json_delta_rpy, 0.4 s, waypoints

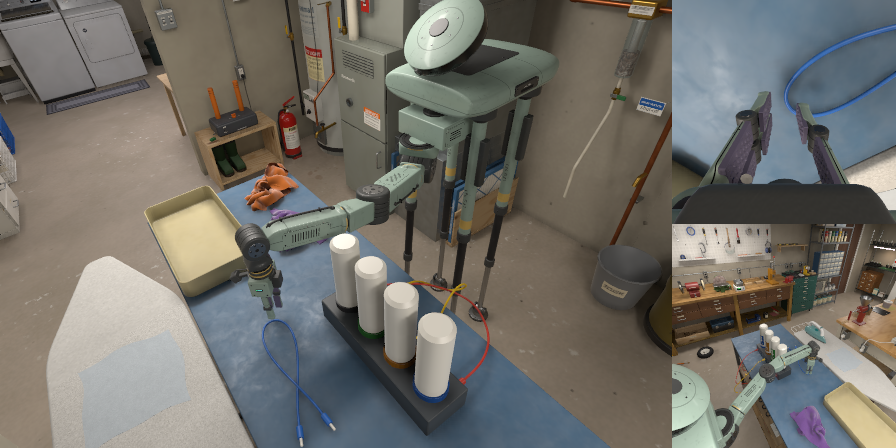R 908 111 57, 0 0 -100, 68 73 0, 28. Base. Camera 1132 824 922, -42 -65 -64, -79 61 -9

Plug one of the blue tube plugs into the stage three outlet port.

{"arm": {"position": {"x": 0.3, "y": 5.1, "z": -38.2}, "rotation": {"roll": 0.1, "pitch": 0.0, "yaw": -0.8}}, "base": {"forward": 0.0, "left": 0.2, "turn_left": 0.0}}
